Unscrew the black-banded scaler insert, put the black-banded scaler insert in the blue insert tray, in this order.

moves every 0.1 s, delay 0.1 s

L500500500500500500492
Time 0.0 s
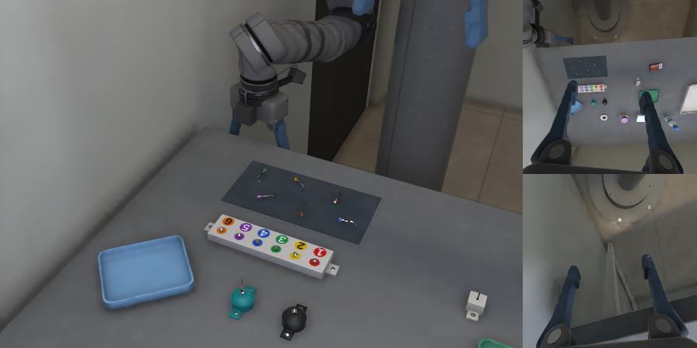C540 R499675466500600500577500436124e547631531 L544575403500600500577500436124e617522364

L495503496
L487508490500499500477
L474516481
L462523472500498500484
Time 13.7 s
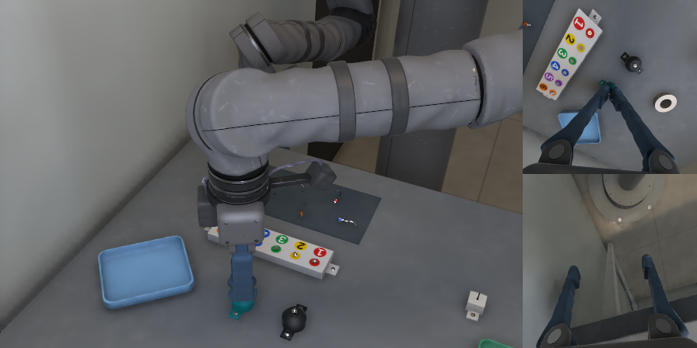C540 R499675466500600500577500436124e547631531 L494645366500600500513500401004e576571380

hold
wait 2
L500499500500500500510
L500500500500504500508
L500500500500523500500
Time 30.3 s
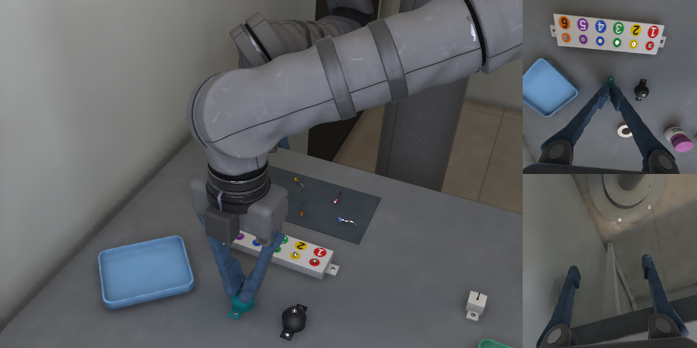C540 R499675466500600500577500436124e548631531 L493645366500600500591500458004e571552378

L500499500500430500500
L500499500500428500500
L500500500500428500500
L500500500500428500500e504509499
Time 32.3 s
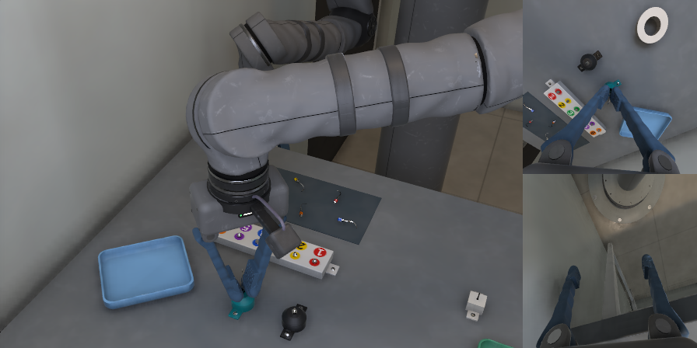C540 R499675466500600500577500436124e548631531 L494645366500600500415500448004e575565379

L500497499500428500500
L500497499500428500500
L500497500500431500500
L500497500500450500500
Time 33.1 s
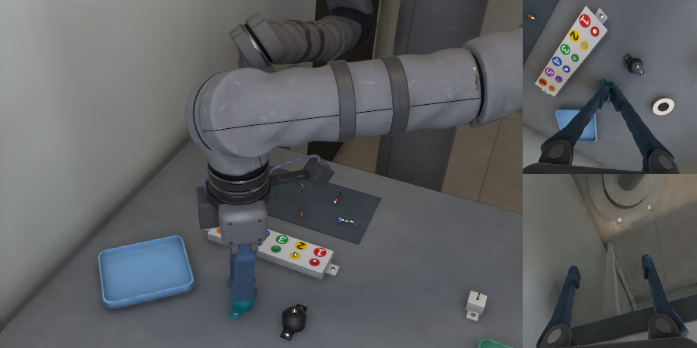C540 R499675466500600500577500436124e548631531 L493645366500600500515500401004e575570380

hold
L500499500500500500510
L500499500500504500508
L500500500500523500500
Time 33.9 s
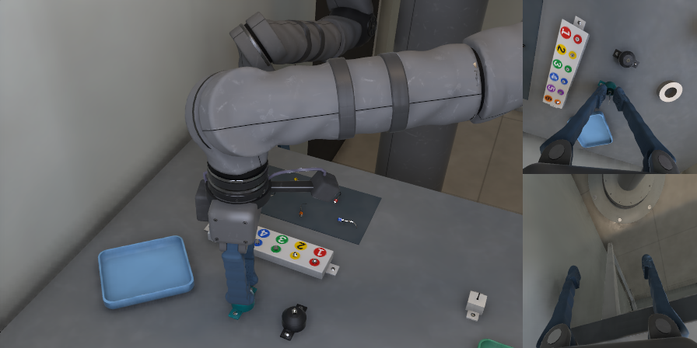C540 R499675466500600500577500436124e548631531 L493644366500600500467500406014e575567379

L500500500500570500500
L500500500500570500500
L501500500500570500500
L500500500500570500500
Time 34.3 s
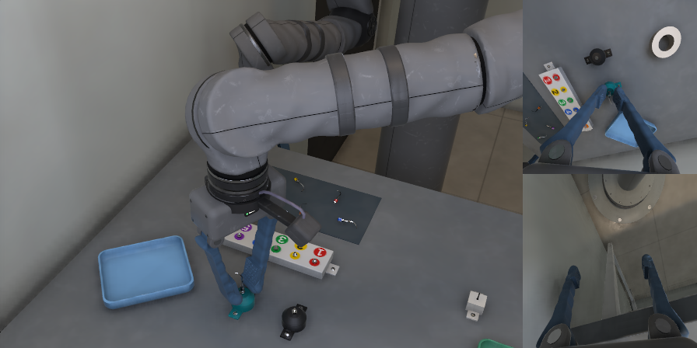C540 R499675466500600500577500436124e548631531 L493645366500600500409500459014e575563378

L500500500500570500500e499494499
L500500500500570500500
L500500500500570500500
L500500500500571500500
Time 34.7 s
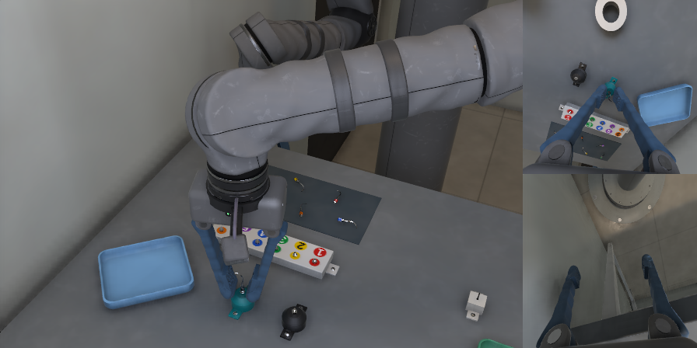C540 R499675466500600500577500436124e548631531 L493645366500600500407500537014e574561378

L500500500500571500500
L500500500500570500500
L500500500500570500500
L500500500500570500500
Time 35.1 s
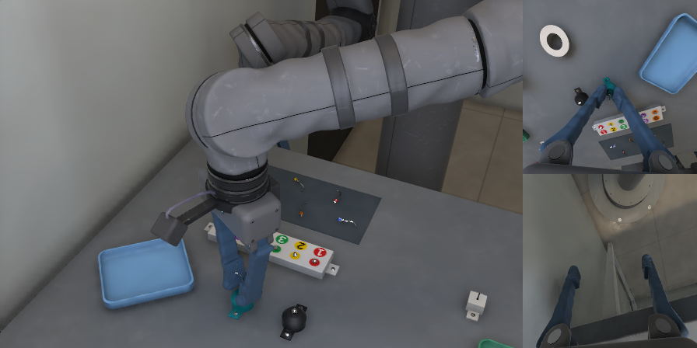C540 R499675466500600500577500436124e548631531 L493645366500600500463500593014e573557378

L500499500500570500500
L500500500500570500500
L500500500500570500500
L500500500500570500500
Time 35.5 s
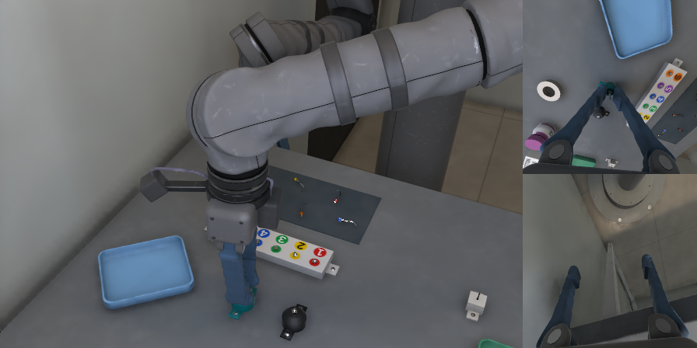C540 R499675466500600500577500436124e548631531 L494645366500600500541500591014e573555378

L500500500501570500500
L500500500501570500500
L500500500500570500500
L500500500500570500500
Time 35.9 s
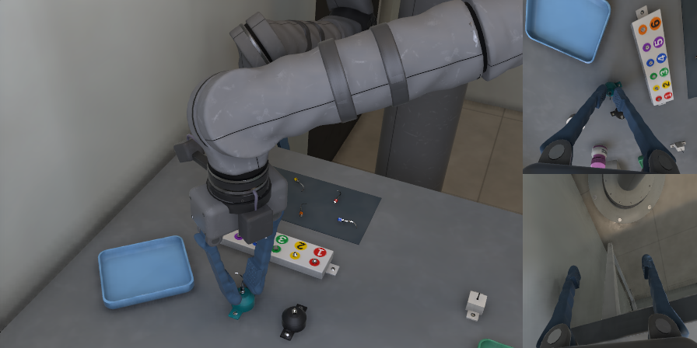C540 R499675466500600500577500436124e548631531 L493645366500600500594500533014e572553378

L500500500500567500486
L500500500500551500500
L500500500500532500500
L500500500
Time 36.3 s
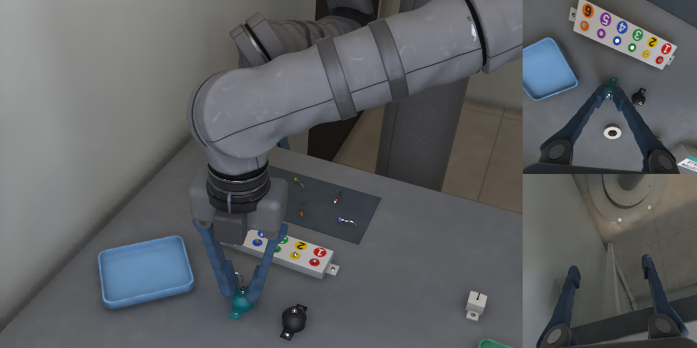C540 R499675466500600500577500436124e548631531 L493645366500600500594500465014e571551378

L500500499500502500500
L500500500500479500500
L500500500500456500500e502506500
L500500500500438500500e502508500
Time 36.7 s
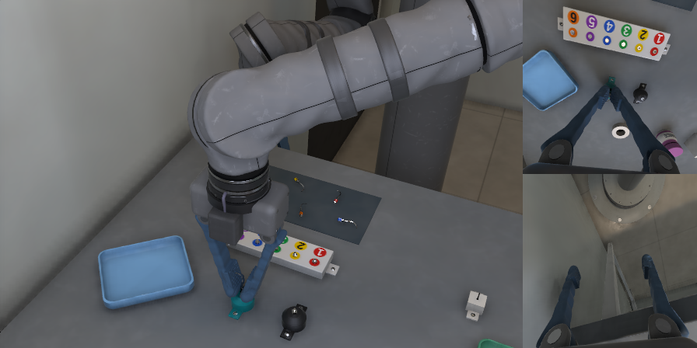C540 R499675466500600500577500436124e548631531 L494645366500600500595500469004e572552378

L500499500500431500500
L500499500500430500500
L500500500500430500500
L500500500500429500500
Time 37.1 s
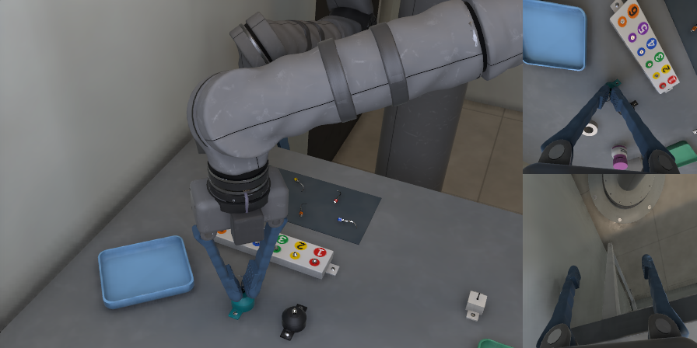C540 R499675466500600500577500436124e548631531 L494645366500600500590500544004e572554378

L500500500500429500500
L500500500500429500500
L500500500500429500500
L500500500500429500500
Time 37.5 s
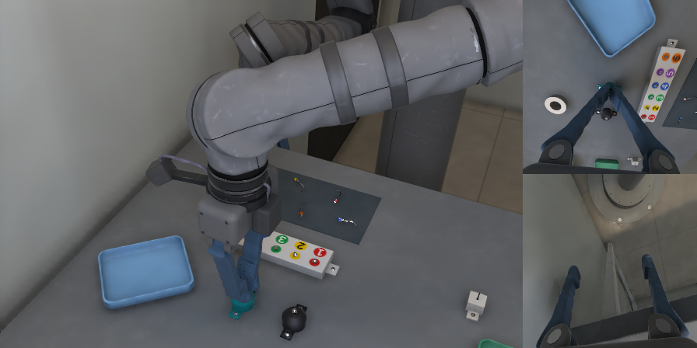C540 R499675466500600500577500436124e548631531 L494645366500600500530500596004e573556378

L500500500500429500500
L500500500500429500500e503510500
L500500500500429500500e503511501
L500500500500429500500
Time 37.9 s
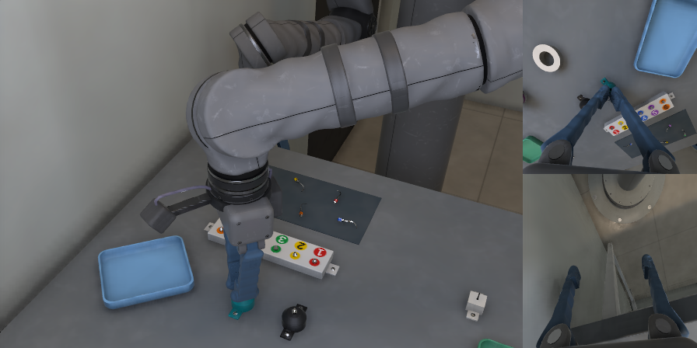C540 R499675466500600500577500436124e548631531 L494645366500600500451500587004e574559378

L500499500500429500500
L500499500500429500500
L500499500500429500500
L500499500500429500500
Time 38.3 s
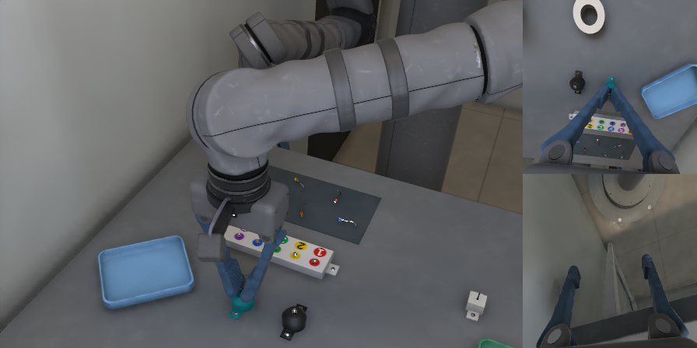C540 R499675466500600500577500436124e548631531 L494645366500600500403500523004e574562378

L500498500500429500500
L500498500500429500500
L500498500500429500500
L500497500500429500500
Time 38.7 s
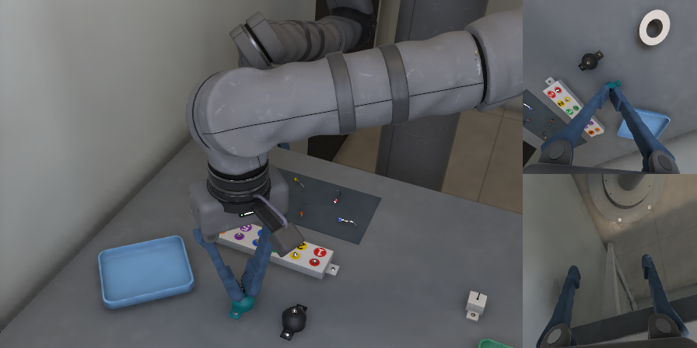C540 R499675466500600500577500436124e548631531 L494645366500600500416500445004e575565378

L500497500500429500500
L500497500500430500500e501513504
L500501500500433500500
L500502500500452500500
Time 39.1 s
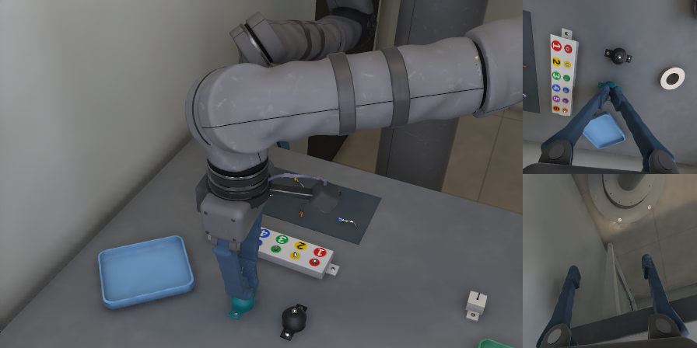C540 R499675466500600500577500436124e548631531 L494644366500600500482500402004e575568379

L500501500
L500500500500491500500
hold
hold
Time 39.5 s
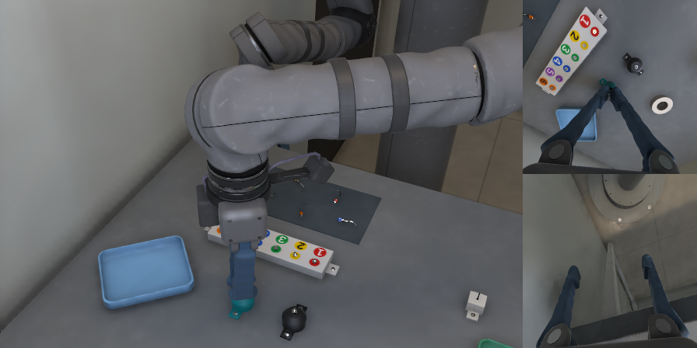C540 R499675466500600500577500436124e548631531 L493644366500600500515500401004e575570380

hold
L500498500
L500495500500501500500
L500490500500508500500
L499488500500514500500
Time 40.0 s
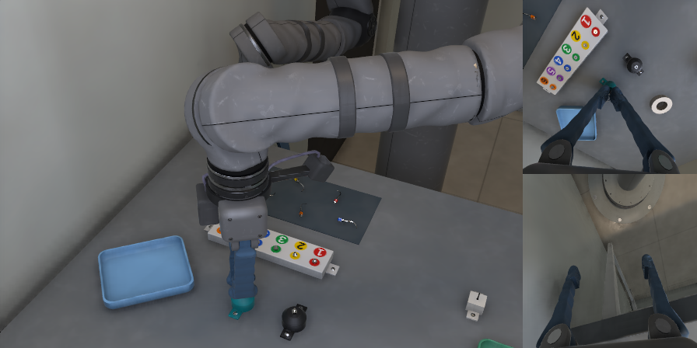C540 R499675466500600500577500436124e548631531 L493643366500600500513500401004e576569380

L493486502499514501500
L485486506499509502500
L470488512498504504500
L458491516497502506500
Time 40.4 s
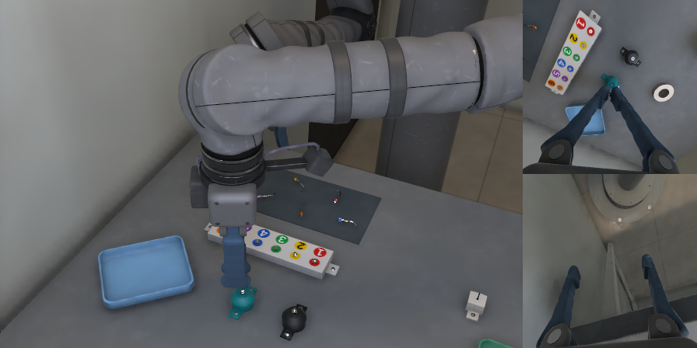C540 R499675466500600500577500436124e548631531 L489638368498600499500499400004e573566380

L449497518496502507500
L447501519496502508500
L450506518496501508500
L455509517496501507500
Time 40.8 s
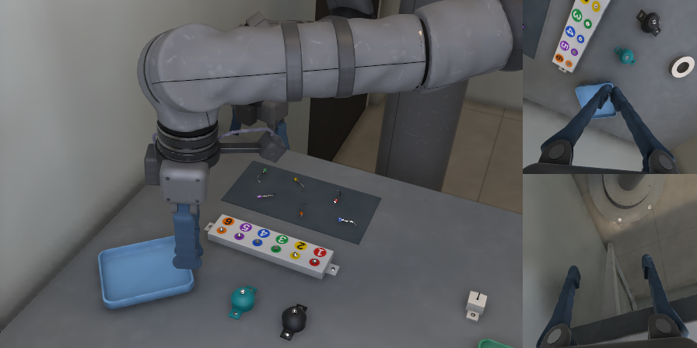C540 R499675466500600500577500436124e548631531 L473638374490599496498496400004e561566390

L464512513497501506500
L473512510
L484509505498500503500
hold
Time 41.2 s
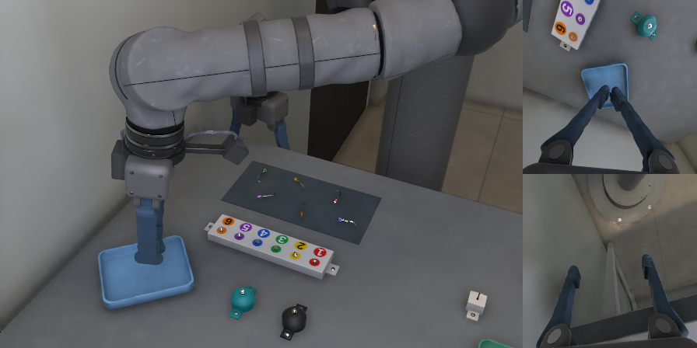C540 R499675466500600500577500436124e548631531 L462641378485599493498493400004e553567399

hold
hold
hold
L500506500
L500512500
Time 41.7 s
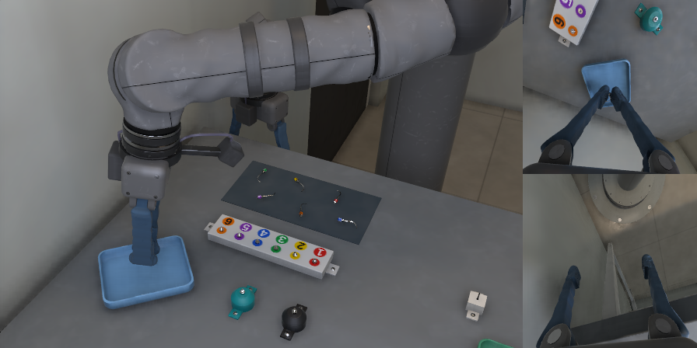C540 R499675466500600500577500436124e548631531 L462642378484598492498492400004e553567399

L500516501
L500515501
L500511500
L500509500500500500510
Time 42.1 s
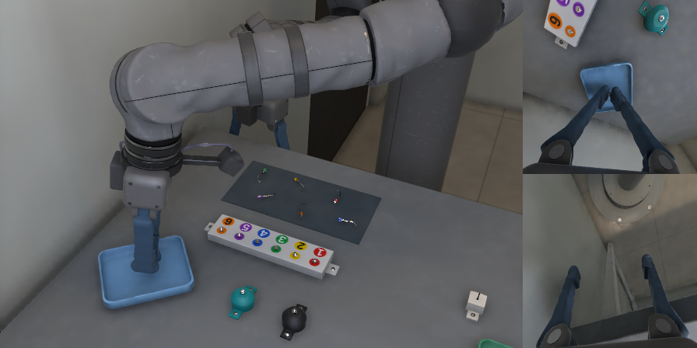C540 R499675466500600500577500436124e548631531 L462646378484598492498492400004e553569401

L500505499500500500508
hold
hold
hold
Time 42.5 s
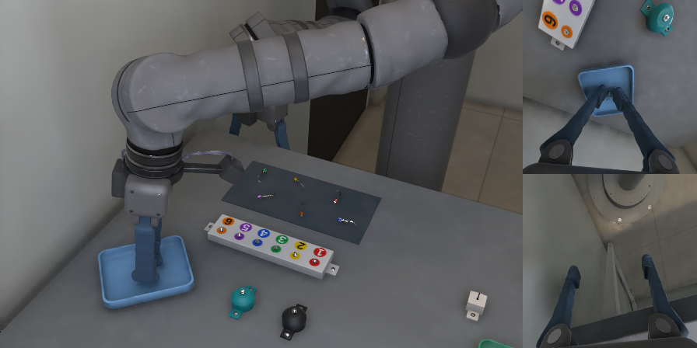C540 R499675466500600500577500436124e548631531 L462648378484599492498492400016e552570402

hold
hold
hold
hold
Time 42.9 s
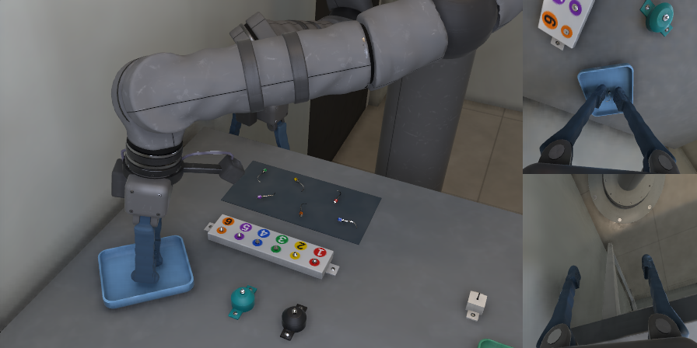C540 R499675466500600500577500436124e548631531 L462648378484598492498492400014e552570402

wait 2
L500497501500500500516
L501494501500500500528
L502490501
L503487500500500500540
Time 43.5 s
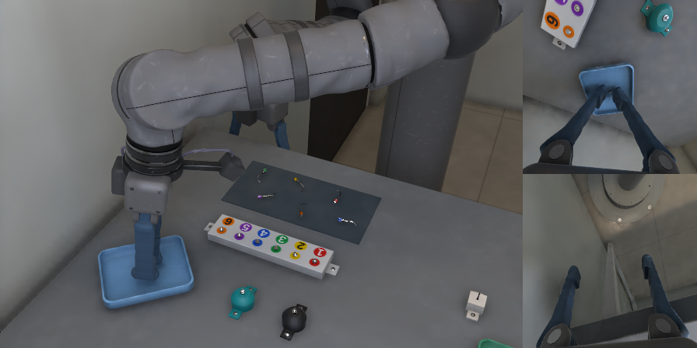C540 R499675466500600500577500436124e548631531 L462647379484598492498492400023e553570400

L504480501500500500537
L504472502500500500540
L505463503500500500530
L506457503501500500540
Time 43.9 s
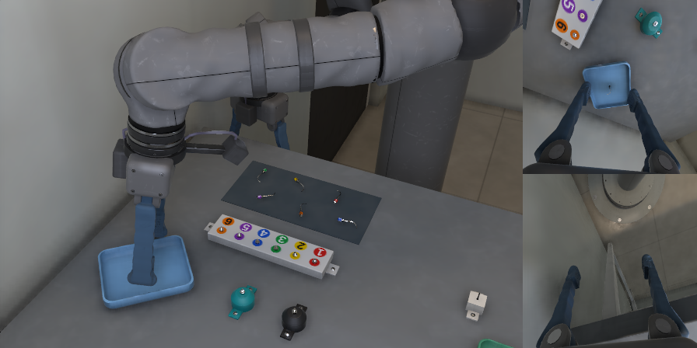C540 R499675466500600500577500436124e548631531 L463638379484598492498491400090e556567395

L508455503501500500534
L508454503
L507459503
L506465503
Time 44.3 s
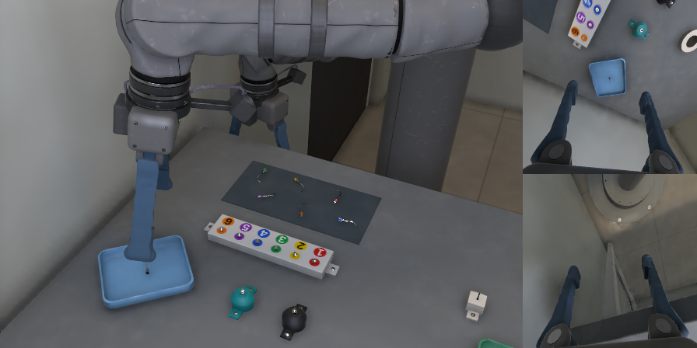C540 R499675466500600500577500436124e548631531 L466623380484598492498492400124e560560389

L504474503
L503482502
L502490501
hold
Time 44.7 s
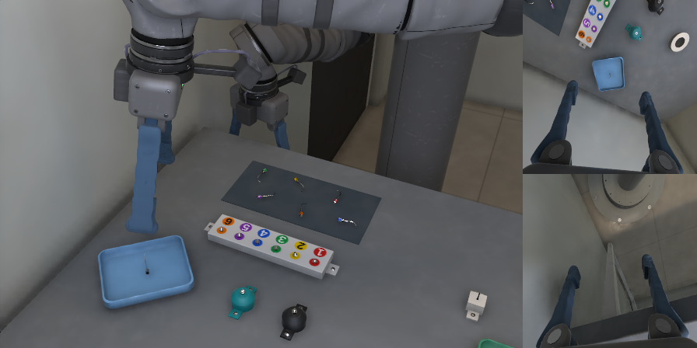C540 R499675466500600500577500436124e548631531 L467616381484598493498492400124e561556387

hold
hold
hold
hold
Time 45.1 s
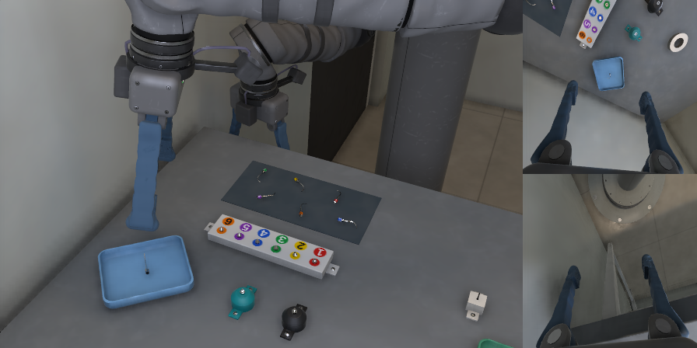C540 R499675466500600500577500436124e548631531 L467616381484598493498492400124e561555387

hold
hold
hold
hold
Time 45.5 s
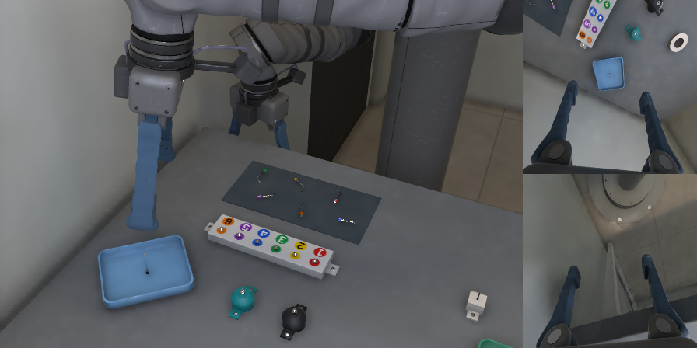C540 R499675466500600500577500436124e548631531 L467616381484598493498492400124e561555387

done
